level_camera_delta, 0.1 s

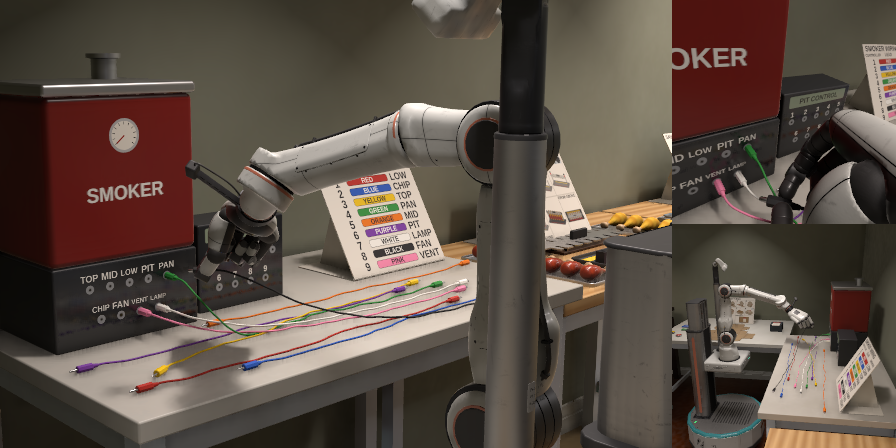R -228 385 1581, -49 85 18, 10 -15 98, 0, tips 24 51 154, 26 78 156, 10 64 89, -14 61 80, -31 59 72. Base. Camera 522, 0 18 98, 100 0 0

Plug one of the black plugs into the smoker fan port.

R475504505504518500500t501508497i501492496m500500500r499500500l501500501 B500500500
